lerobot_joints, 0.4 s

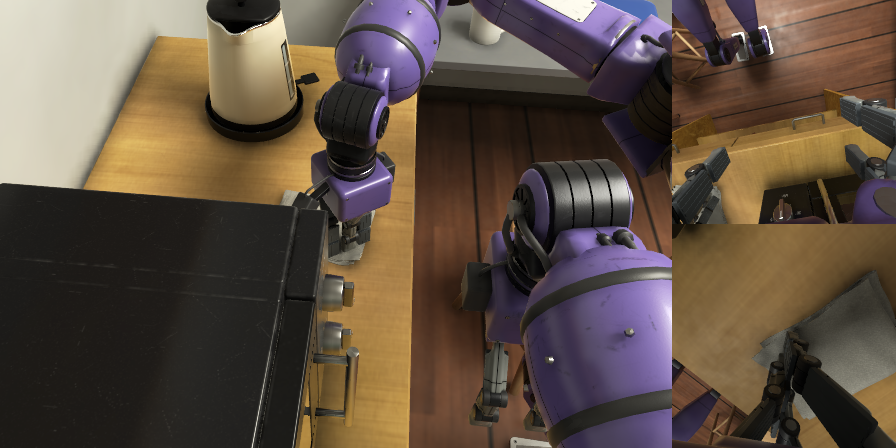R joints 125 66 -83 113 98 -83 -140, 545 -73 20, 0 0 -100, 56 -83 0, 0. L joints 130 95 -61 141 123 -96 80, 363 177 156, 0 0 -100, 0 100 0, 128. Torso joints 313. Camera 515 506 756, 5 -64 -77, -100 -10 1
{"right_j1.pos": 124.8, "right_j2.pos": 65.8, "right_j3.pos": -83.5, "right_j4.pos": 112.7, "right_j5.pos": 98.0, "right_j6.pos": -83.1, "right_j7.pos": -139.8, "right_grip.pos": 0, "left_j1.pos": 129.9, "left_j2.pos": 95.1, "left_j3.pos": -60.9, "left_j4.pos": 141.5, "left_j5.pos": 123.1, "left_j6.pos": -96.1, "left_j7.pos": 79.7, "left_grip.pos": 100, "t1.pos": 312.9}

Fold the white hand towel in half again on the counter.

{"right_j1.pos": 125.6, "right_j2.pos": 63.9, "right_j3.pos": -83.7, "right_j4.pos": 113.8, "right_j5.pos": 97.1, "right_j6.pos": -84.0, "right_j7.pos": -136.7, "right_grip.pos": 21, "left_j1.pos": 129.9, "left_j2.pos": 94.9, "left_j3.pos": -60.9, "left_j4.pos": 141.4, "left_j5.pos": 123.0, "left_j6.pos": -96.1, "left_j7.pos": 79.8, "left_grip.pos": 100, "t1.pos": 312.8}
